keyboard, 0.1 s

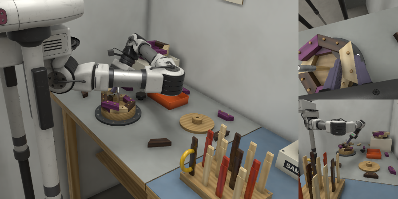R -133 633 1273, -46 82 -35, -60 1 80, 25. Base. Camera 1587, 2 47 88, 100 -5 0

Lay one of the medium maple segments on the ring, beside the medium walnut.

> f6 x25
